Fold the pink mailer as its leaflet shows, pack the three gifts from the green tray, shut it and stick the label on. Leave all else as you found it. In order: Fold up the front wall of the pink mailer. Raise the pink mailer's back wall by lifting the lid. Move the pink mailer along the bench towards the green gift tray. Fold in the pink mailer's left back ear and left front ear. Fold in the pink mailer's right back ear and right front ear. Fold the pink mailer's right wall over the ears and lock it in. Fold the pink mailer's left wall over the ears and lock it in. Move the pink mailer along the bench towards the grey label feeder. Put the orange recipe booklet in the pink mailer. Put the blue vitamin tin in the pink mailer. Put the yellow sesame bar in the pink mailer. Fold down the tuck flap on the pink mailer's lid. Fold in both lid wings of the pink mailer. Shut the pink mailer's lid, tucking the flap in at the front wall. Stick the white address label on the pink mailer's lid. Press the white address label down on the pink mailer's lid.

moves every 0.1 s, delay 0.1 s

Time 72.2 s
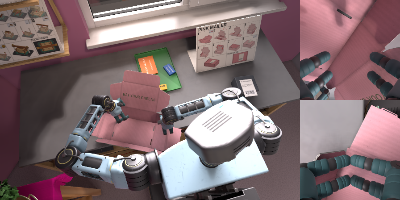C565 R520788340498600507520507402000t519494609i519507609m481507609r481494609e596722350 L458775356536593512470500595060t519538620i519462620m481462620r481538620e421704277

R522500509500497499500
hold
R506500502
R502499500500500500500
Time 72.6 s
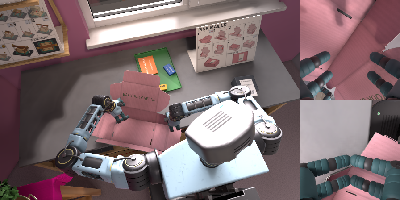C565 R528788344498600507524507403000t519494609i519507609m481507609r481494609e603720352 L458775356536593512470500595060t519538620i519462620m481462620r481538620e421704277

hold
hold
R511499497 L497492480500502502500t500494495i500507494m500507494r500493494
R520498495 L492487460499505504500t500490493i500509494m500509494r500491494
